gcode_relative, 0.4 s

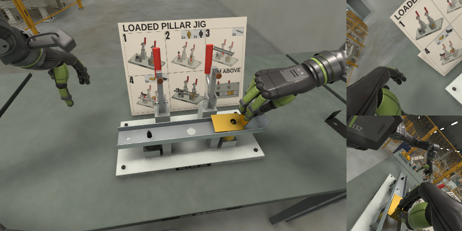R 408 -114 152, 3 35 -94, -34 89 32, 0, tips 16 40 124, 24 53 125, 7 53 125, -10 43 56, -22 42 51. L 401 341 162, -1 0 -100, -99 -17 1, 77, tips 15 -1 124, 24 -93 125, 6 -93 126, -10 -40 66, -21 -39 60. Base. Head 11 47. Camera 99 16 447, 67 13 -73, 19 -98 0

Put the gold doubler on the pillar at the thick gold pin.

T1 G91 G1 X0.4 Y0.7 Z-9.3 A-1.6 B2.7 C-0.1 S0.0
T2 G91 G1 X0.0 Y0.0 Z0.0 A0.0 B0.0 C0.0 S77.1
